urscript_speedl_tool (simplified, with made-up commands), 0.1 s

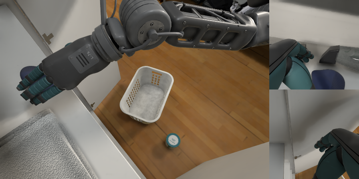R -343 153 528, -23 92 -31, -20 27 94, 96, tips 15 -12 123, 21 106 124, 4 106 125, -13 107 122. L -191 268 201, -71 66 25, 51 23 83, 96, tips 15 12 123, 21 -106 124, 4 -106 125, -13 -107 122. Camera 1524, -4 87 50, 100 5 0

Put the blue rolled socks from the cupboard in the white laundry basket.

right: speedl(in_tool([0.000, 0.000, 0.000, 0.00, 0.00, 0.00]), a=5)
right: rq_move(0)
right: set_thumb([0.000, 0.000, 0.000])
right: set_index([0.000, 0.000, 0.000])
right: set_middle([0.000, 0.000, 0.000])
right: set_ring([0.000, 0.000, 0.000])
left: speedl(in_tool([-0.008, -0.001, 0.022, 0.00, 0.00, 0.00]), a=5)
left: rq_move(0)
left: set_thumb([0.000, 0.000, 0.000])
left: set_index([0.000, 0.000, 0.000])
left: set_middle([0.000, 0.000, 0.000])
left: set_ring([0.000, 0.000, 0.000])
